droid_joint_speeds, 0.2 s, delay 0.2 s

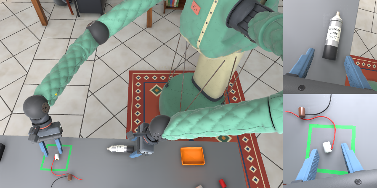R joints 72 4 -60 54 -107 74 -30, 1021 159 35, 17 47 -86, 94 -33 0, 45. L joints -46 131 22 118 -94 23 27, 744 320 40, 41 -28 -87, -56 -83 0, 61. Torso joints 568. Camera 899 625 933, -30 -47 -83, -84 55 -1

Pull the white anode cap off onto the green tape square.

[0.04, 0.25, 0.05, 0.46, 0.08, 0.20, 0.22, 0.54, 0.49, -0.24, -0.13, 0.25, 0.22, 0.30, -0.21, 0.39, -0.001]
